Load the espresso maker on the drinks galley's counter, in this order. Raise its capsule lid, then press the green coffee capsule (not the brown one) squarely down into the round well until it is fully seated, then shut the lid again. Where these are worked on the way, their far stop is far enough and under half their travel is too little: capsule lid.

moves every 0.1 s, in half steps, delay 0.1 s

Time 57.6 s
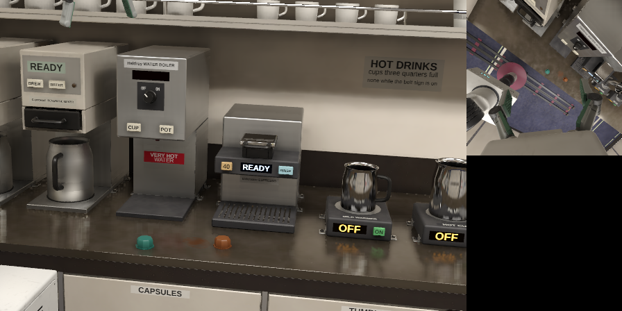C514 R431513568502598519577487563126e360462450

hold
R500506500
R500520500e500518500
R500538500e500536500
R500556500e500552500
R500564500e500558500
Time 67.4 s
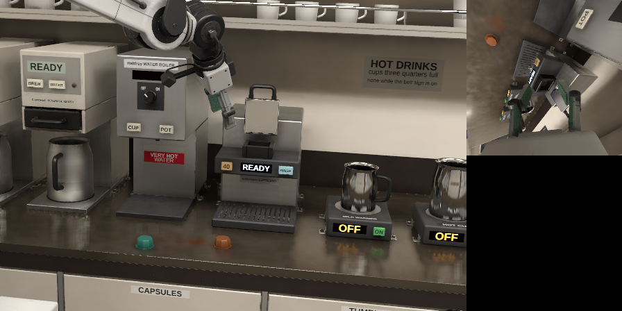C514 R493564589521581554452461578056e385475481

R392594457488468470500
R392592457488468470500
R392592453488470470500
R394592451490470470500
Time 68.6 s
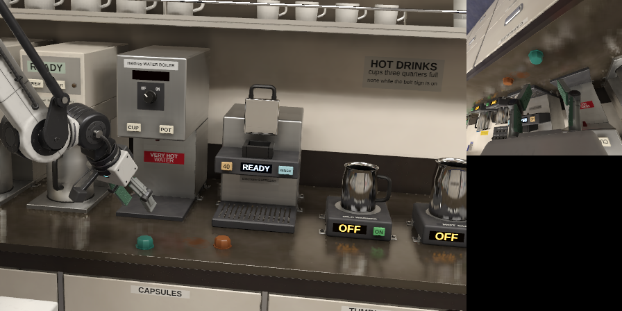C514 R450609566533577554415500552056e376474473

hold
hold
hold
hold
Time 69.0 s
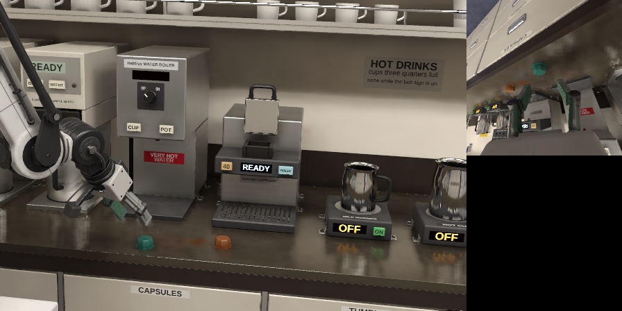C514 R449614562533577554415500552056e379474477

hold
hold
R511506506
R521514512
R527528519500498500500
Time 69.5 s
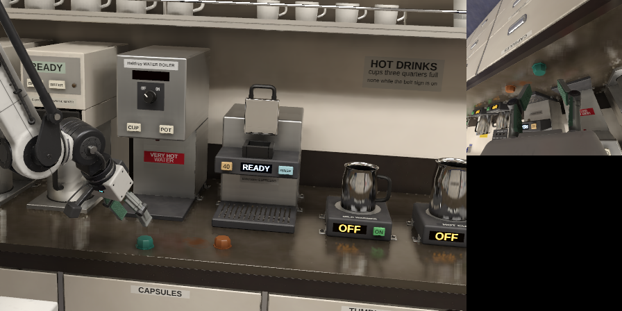C514 R449615563533578554415500552056e379474477

R526540523
R520546520
R516546519
R510538514
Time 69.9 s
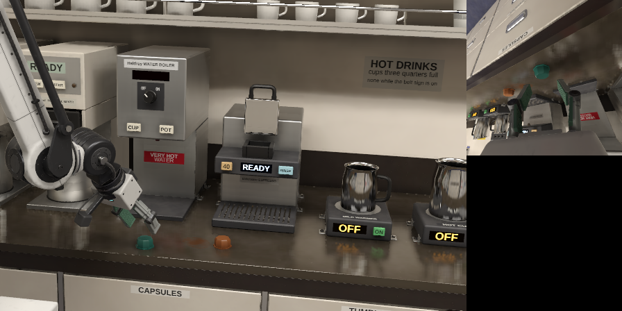C514 R453621566532578554414500551056e389476486

R507528511
R504518506
R501508503
hold
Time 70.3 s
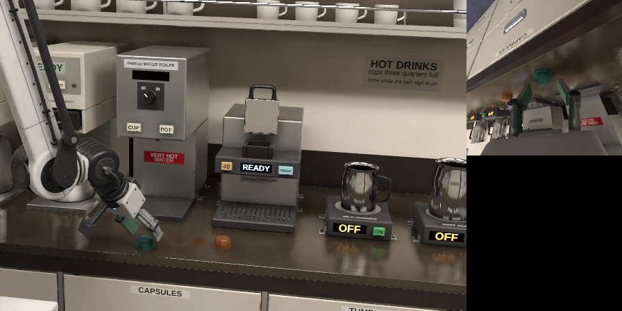C514 R455625567532578554414500551056e396478494

hold
R500500500
hold
hold
R500500500500500500483
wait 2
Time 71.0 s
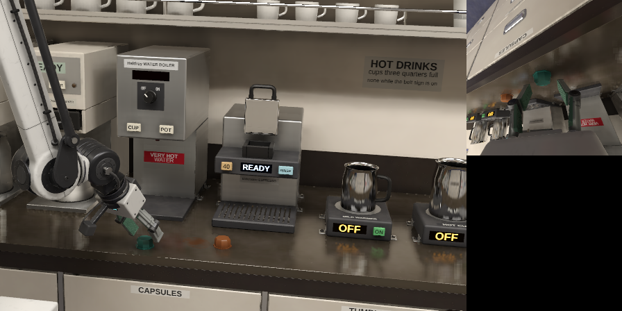C514 R455625567532578554414500551056e396478494

hold
R500500500500500500495
hold
hold
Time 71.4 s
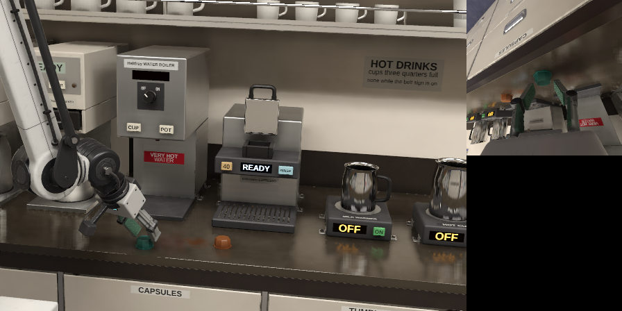C514 R455625567532578554414500551041e396478494

hold
R502480501
R503458503
R510430508
R520410514
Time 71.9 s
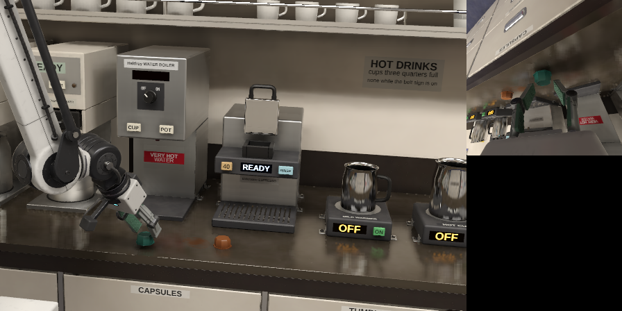C514 R455622568532578554414500551041e394477492

R537392527501498498500
R550382536
R564378546
R575382552501498498500
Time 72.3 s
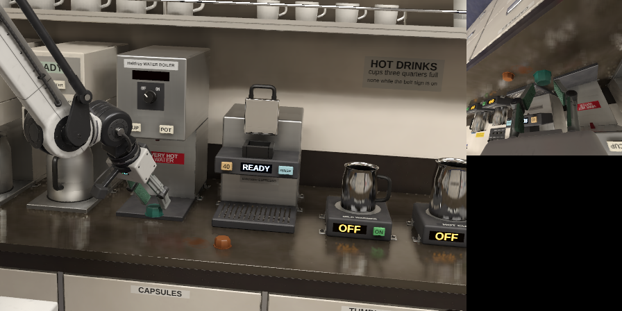C514 R461605572531578553414500550041e381474478

R586388556503496499500
R593396559
R601402562
R605410561501498498500
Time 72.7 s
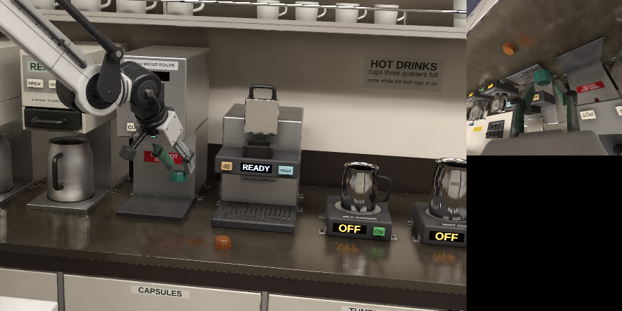C514 R472590579530578554413500549041e377474475

R611418561501498498500
R618426562
R624438562
R626448563
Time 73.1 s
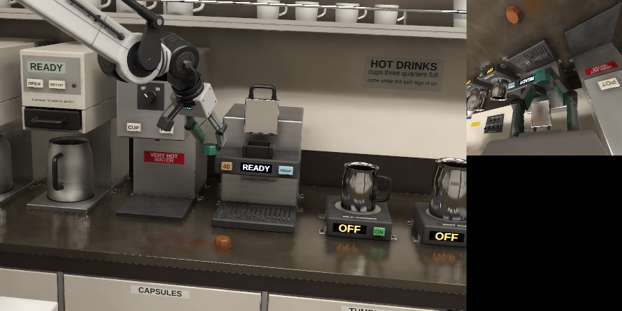C514 R491575589530578554412500548041e384475480

R622464574
R612480583
R590498590
R563514588
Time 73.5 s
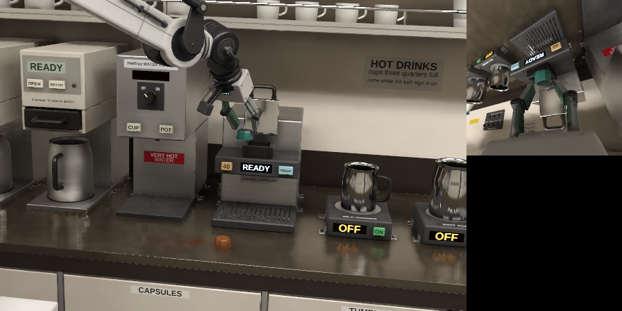C514 R508569599530578555412500548041e397478490

R536522574
R519526556
R508520535
R503512516500498500500
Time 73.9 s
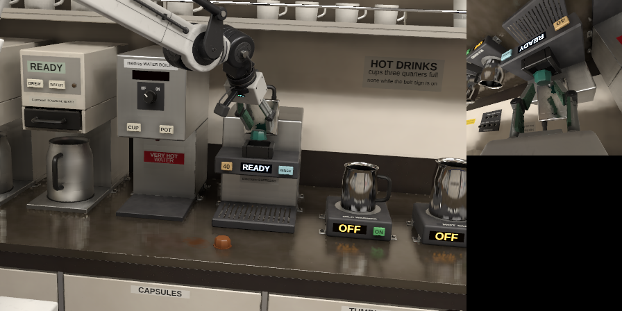C514 R517572611530578555412500548041e407482500

hold
hold
R500500500
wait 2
R501506498
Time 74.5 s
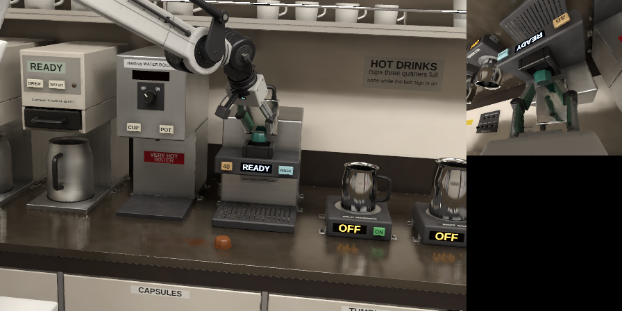C514 R517574613530578555412500547041e409483501

R501514498502500501500
R501520498
R501524498
R501524498
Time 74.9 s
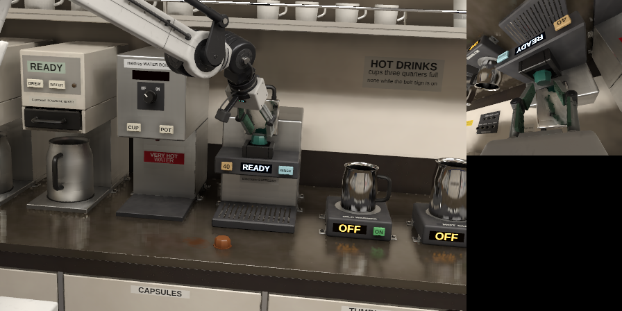C514 R518576613530578556412500547041e409483501

R501522498
R500516500
R500512500
hold
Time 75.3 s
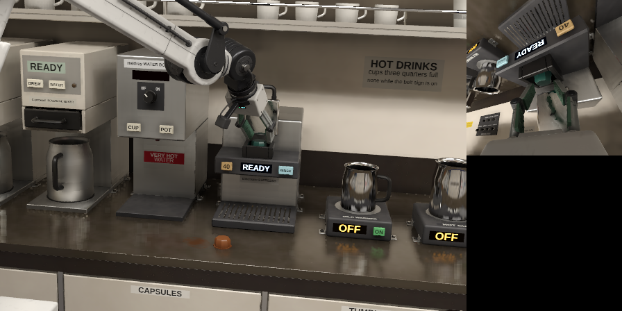C514 R518579613530578556412500547041e410484502

hold
hold
hold
R500500500500500500510
R500500500500500500506
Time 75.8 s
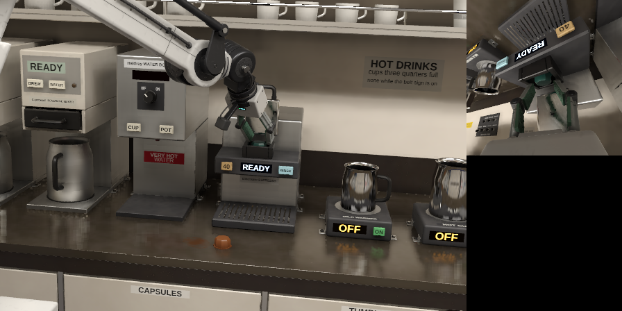C514 R518579613530578556412500547041e410484502

hold
hold
hold
hold
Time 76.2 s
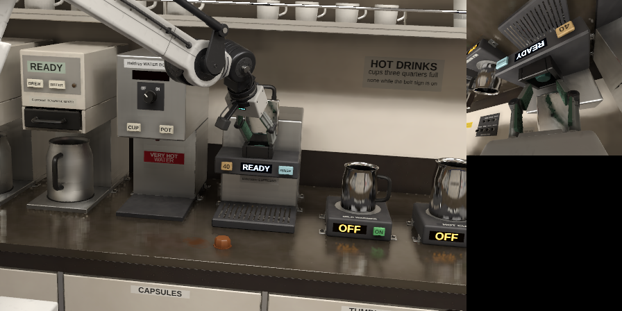C514 R518579613530578556412500547050e410484502

hold
hold
R501500503500500500464
R501498503
hold
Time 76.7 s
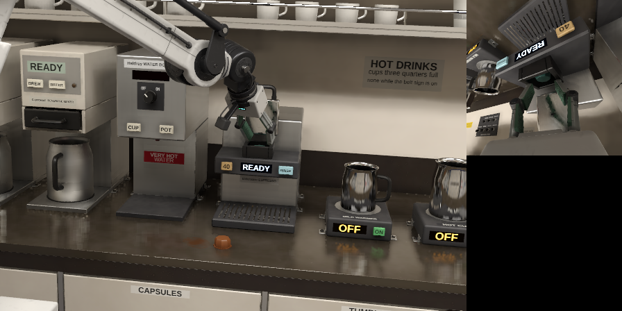C514 R518579613530578556412500547041e410484502

hold
R500504500
R500510500
R500514500
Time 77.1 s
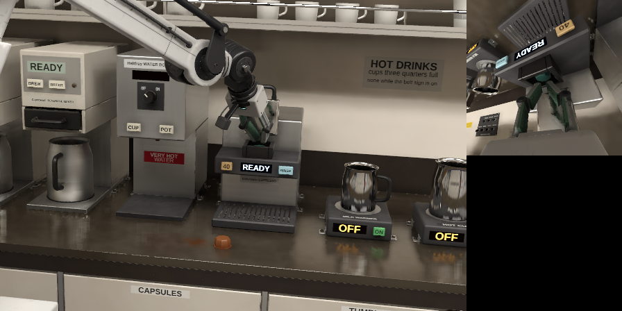C514 R518579613530578556412500547012e410484503

R500516500
R500514500
R500510500
R500508500
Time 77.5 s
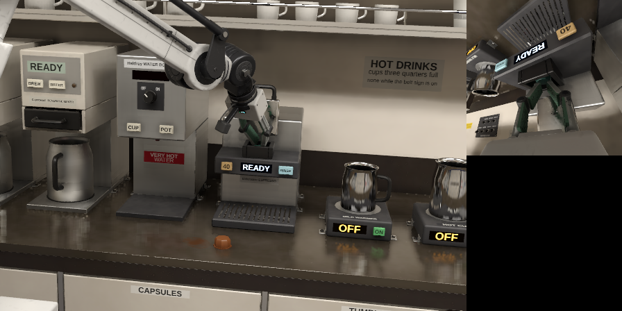C514 R518581613530578556412500547012e411484503

hold
R500504500
R500498500
R501486498
R500474496
R499462491
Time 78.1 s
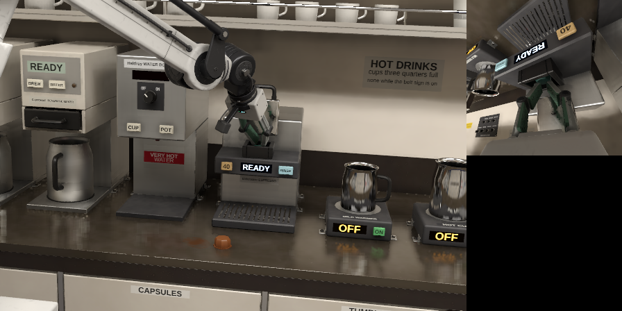C514 R518581613530578556412500547012e411484503

R497458486
R497464484
R497472484
R498482489
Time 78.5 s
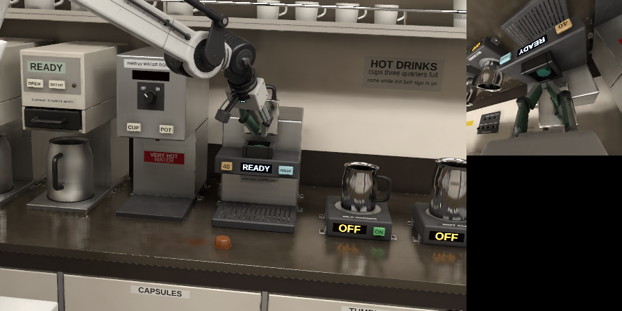C514 R517575611529578555412500547012e409483501

hold
hold
hold
hold
R499490491502508505519
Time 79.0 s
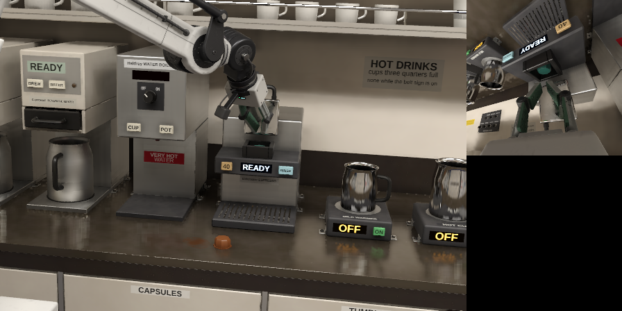C514 R517573610530578556412500547012e407482499

R496478481504516512500
R496464471507524522500
R495456468508530529500
R497454469509532533500
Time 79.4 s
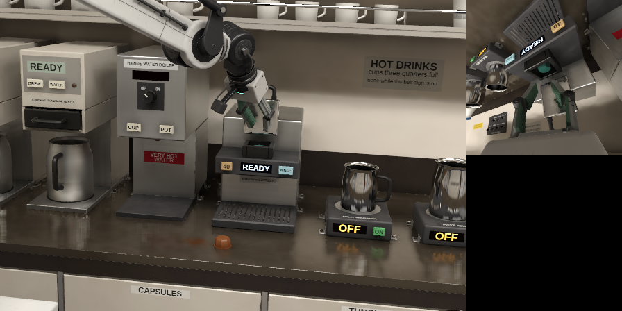C514 R517569607529578555416492554031e406481497

R497454473511534534500
R497456480511534534500
R497458484511536534500
R497460490510536536500
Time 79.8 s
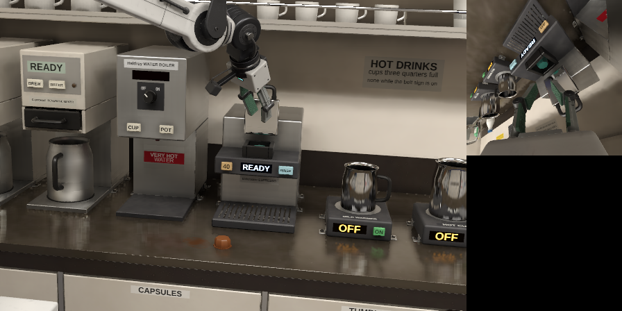C514 R516562603524580555431475568031e404480494

R498460493510536536500
R499462497510534536500
R501462503511534534500
R501464509511534534500
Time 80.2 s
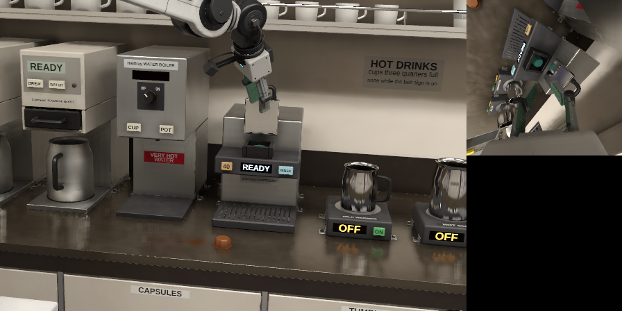C514 R516557602520581555449461577031e403480493

R501464513511536534500
R502462518510536536500
R502460522510536536500
R504458529510534536500
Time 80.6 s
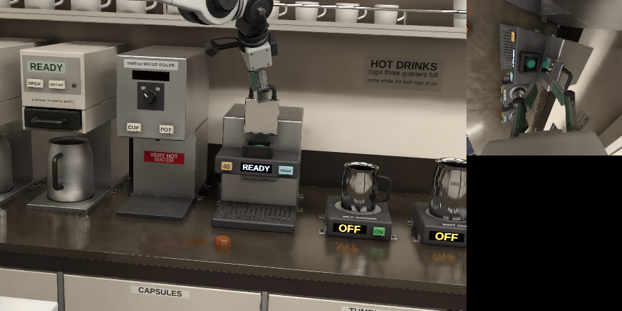C514 R516551603516581556473449581031e404480494

R505460538511534534500
R507472556509532531500
R508490569509528527500
R508518574506520519500
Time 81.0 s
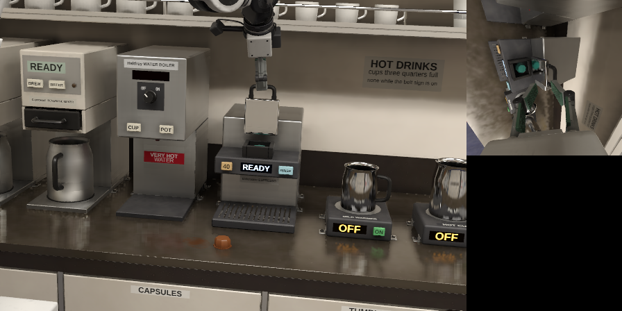C514 R517544610511580559502441581031e408482497

R509538566
R507544550502506505500
R504538536
R501524520
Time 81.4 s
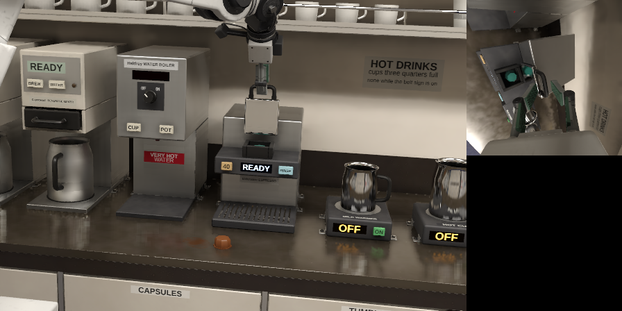C514 R518549620509580559511440579031e413485503

R501512509
hold
hold
hold
R499502491500498500481
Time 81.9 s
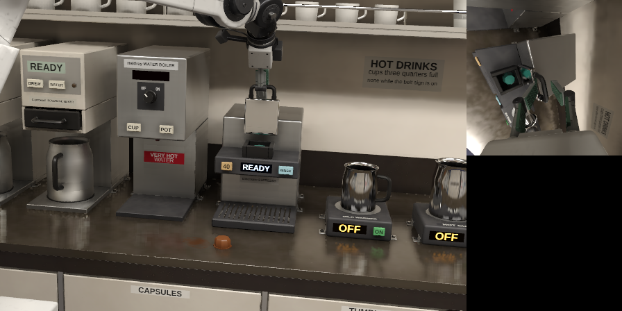C514 R519552622509580560512440579031e414486505

R498502482502498501500
R496506464506498500500
R495510451509500499500
R492522435511500498500
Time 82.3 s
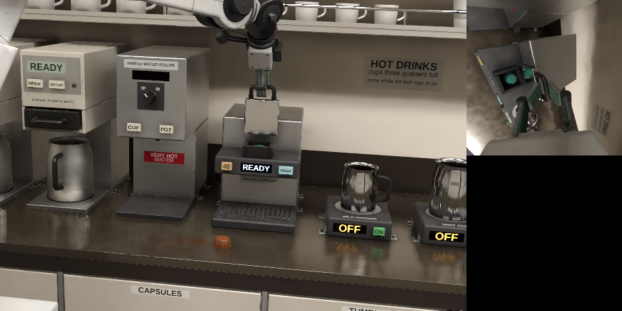C514 R518552620509579561511439578012e414485503

R490534424513500499500
R491552415516500497500
R489566415518500498500
R490582424520500497500
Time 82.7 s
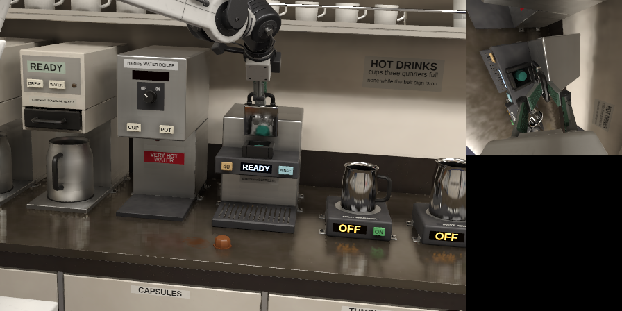C514 R517555611510575565511434574012e409482496

R491592434520500499500
R493594450518500498500
R496588464515500499500
R497572480513500499500
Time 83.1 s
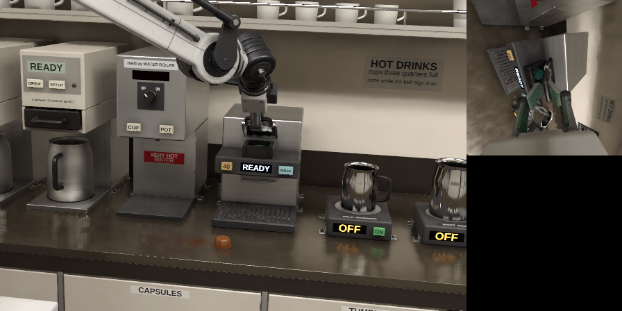C514 R515570598511566574509425565012e408481492

R500556489
R500544496506500500500
R500538500504498500500
R499536502
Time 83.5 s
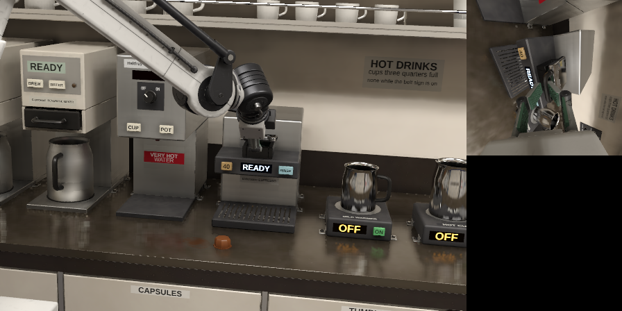C514 R515580595512561578509421560012e412482493

R501536503
R500534504
R501536503
R502532501
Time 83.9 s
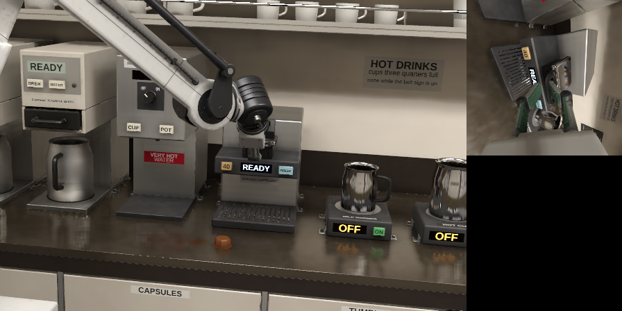C514 R515584596511559580508420559014e415484495

R501522498
R500500494498500499506
R500480489
R499476487
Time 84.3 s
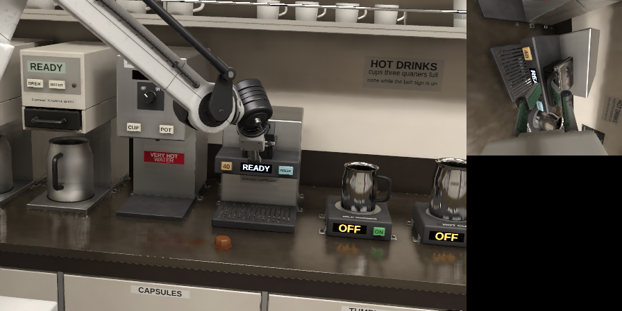C514 R515586597511560579508420559015e416484496

hold
R498486489500500500510
hold
hold
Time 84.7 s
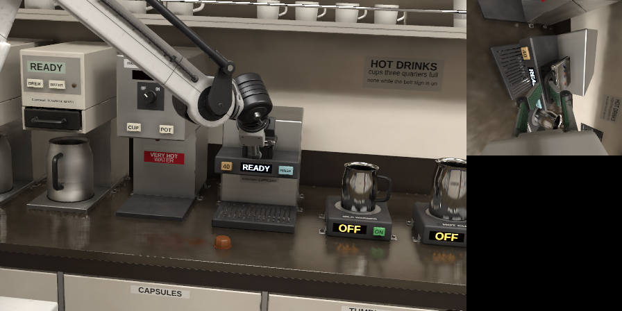C514 R515583596512560579508420560014e414483494

R500498500500500500489
hold
hold
hold
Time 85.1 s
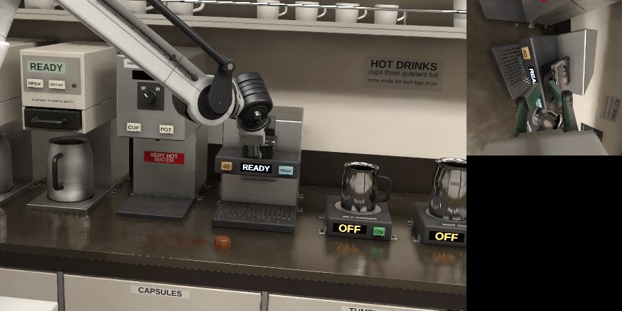C514 R515583595512561579508420560018e414483494

hold
R499510502
R499522502502500501500
R500536506
R500544506
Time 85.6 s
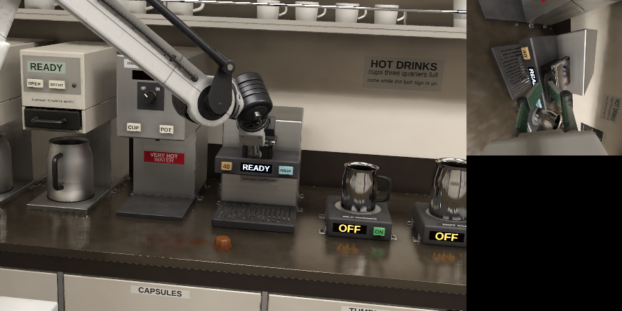C514 R515583595512560579508420560012e414483494

R500544504
R501540503
hold
R501520496
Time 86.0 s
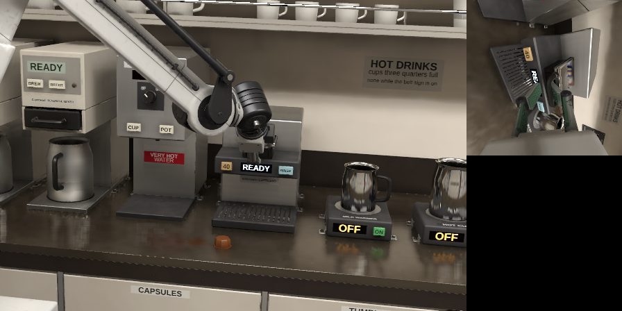C514 R515587597512559580508419559015e417485496

R500496489
R498470482
R499464480
hold
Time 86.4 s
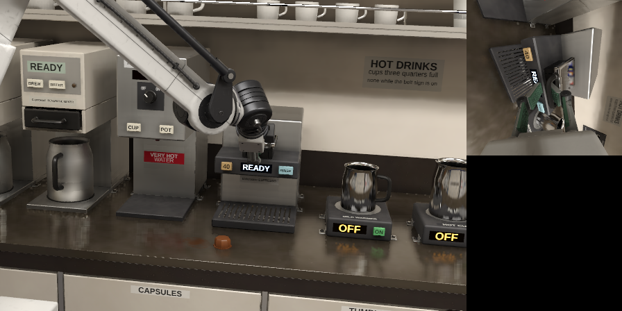C514 R515587597511561579509420560012e416484496

hold
hold
hold
hold
